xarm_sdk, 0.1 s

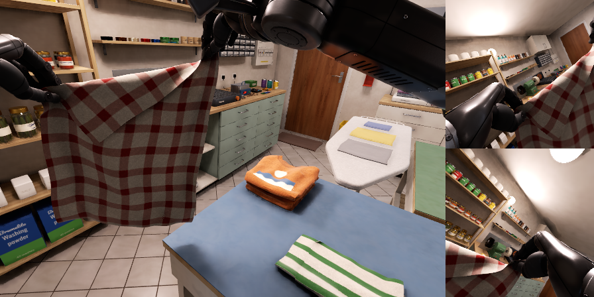R 569 -164 1348, 77 8 -64, 63 7 77, 0, tips 16 38 125, 22 51 126, 3 48 126, -13 47 122, -28 49 109. L 566 109 1265, 58 -36 -73, -77 7 -64, 0, tips 16 -43 122, 21 -58 125, 4 -58 124, -12 -54 122, -28 -56 110. Base. Head -20 20. Camera 134 -32 1348, 84 -32 -43, -34 -94 4
right.set_servo_cartesian([569.0, -164.0, 1348.0, 129.6, 0.1, 95.9])
right.set_gripper_position(0)
right.move_thumb(15.7, 38.3, 125.4)
right.move_index(21.8, 50.8, 125.8)
right.move_middle(3.1, 48.5, 126.1)
right.move_ring(-12.7, 47.2, 121.9)
right.move_little(-28.0, 49.1, 109.5)
left.set_servo_cartesian([566.0, 109.3, 1265.2, -138.9, -13.6, -106.4])
left.set_gripper_position(0)
left.move_thumb(16.3, -43.1, 122.1)
left.move_index(20.6, -58.1, 124.7)
left.move_middle(4.2, -57.9, 124.4)
left.move_ring(-12.4, -54.3, 121.5)
left.move_little(-27.7, -56.4, 109.6)
base.move(0.0, 0.0, 0.0)
head.move(-20.2, 20.1)

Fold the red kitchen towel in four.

right.set_servo_cartesian([571.6, -154.3, 1344.9, 129.6, 0.1, 99.1])
right.move_thumb(16.6, 55.1, 119.7)
right.move_index(20.3, 40.4, 122.0)
right.move_middle(4.0, 44.0, 123.7)
right.move_little(-27.8, 49.3, 109.4)
left.set_servo_cartesian([568.6, 129.3, 1277.8, -136.5, -6.9, -107.8])
left.move_thumb(16.3, -48.2, 120.0)
left.move_index(20.4, -52.8, 122.8)
left.move_middle(4.3, -57.1, 124.3)
left.move_ring(-12.4, -54.3, 121.6)
base.move(0.0, -0.2, 0.0)
head.move(-20.1, 20.2)
